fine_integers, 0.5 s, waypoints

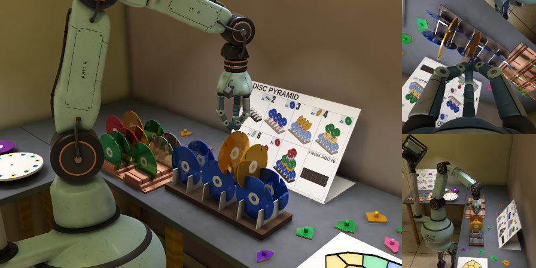R -78 -412 257, -1 0 -100, 97 25 -1, 1, tips 0 -8 147, 7 4 147, -7 4 147. Base. Camera -989 232 687, 79 -47 -38, -51 -86 1
-7846,-41220,25673,-19208,-24811,68,68,0,-841,14691,731,408,14723,-720,403,14731,0,0,0

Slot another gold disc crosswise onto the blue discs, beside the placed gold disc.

-7853,-41246,23819,-19207,-24816,75,0,0,-156,14461,1,-10,14398,7,-9,14401,0,-1,0
